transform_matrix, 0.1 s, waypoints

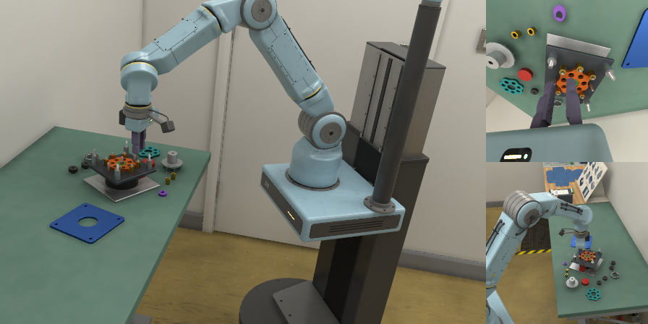R 600 43 112, 0 0 -100, 61 79 0, 18. Base. Camera 825 1254 692, -35 -83 -44, -93 34 11
matrix: -0.792 0.611 0.002 0.600 0.611 0.792 -0.002 0.043 -0.003 0.000 -1.000 0.112; gripper: 0.018
base: 0.000 0.000 0.000

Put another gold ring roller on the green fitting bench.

matrix: -0.794 0.608 0.002 0.600 0.608 0.794 -0.002 0.043 -0.003 -0.001 -1.000 0.092
